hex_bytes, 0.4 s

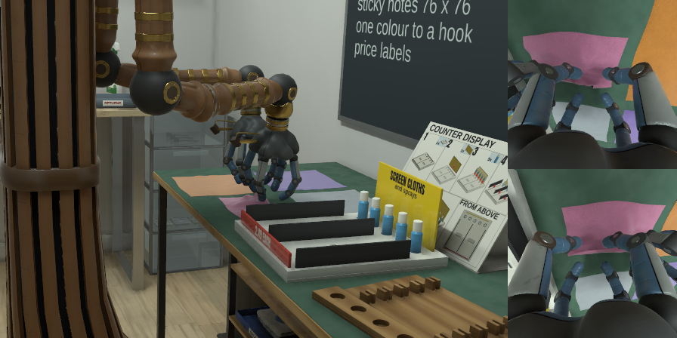R 60 479 1824, -6 98 17, 42 -13 90, 60, tips 0 -40 179, 39 0 179, 0 39 179, -40 0 179. L 15 479 1947, 6 98 -16, -91 12 41, 60, tips 0 40 179, 40 0 179, 0 -40 179, -40 0 179. Base. Camera 548, 1 23 97, 100 -4 0

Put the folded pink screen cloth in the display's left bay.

7698757F6800800800B1480080080080080080080080080080080080079576A7FC800800800B0D800800800800800800800800800800800800800800800
